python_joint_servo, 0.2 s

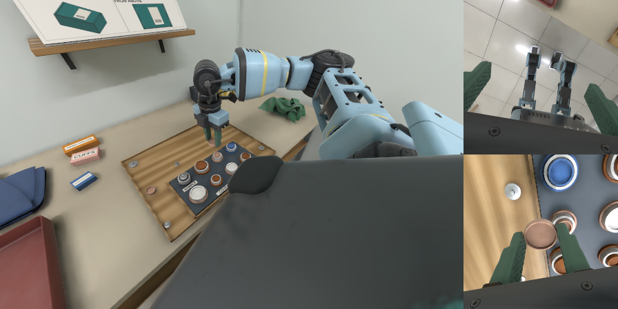R joints 141 75 -107 114 -85 89 -42, 450 -400 85, 1 1 -100, -99 17 -1, 37. L joints 156 34 -78 115 130 -104 88, 345 122 320, 0 0 -100, 0 -100 0, 110. Torso joints 334. Base. Head -60 45. Camera 179 -70 436, 36 -61 -71, -86 -51 0
right.servo_j([2.457, 1.311, -1.865, 1.983, -1.486, 1.547, -0.739])
right.gripper.move(0.037)
left.servo_j([2.729, 0.599, -1.368, 2.000, 2.268, -1.813, 1.544])
left.gripper.move(0.110)
torso.move(0.334)
base.move(0.000, 0.000, 0.000)
head.move(-1.039, 0.790)

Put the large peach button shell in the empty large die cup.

right.servo_j([2.482, 1.258, -1.888, 2.109, -1.467, 1.519, -0.566])
right.gripper.move(0.033)
left.servo_j([2.731, 0.598, -1.367, 1.999, 2.269, -1.815, 1.544])
head.move(-1.039, 0.788)
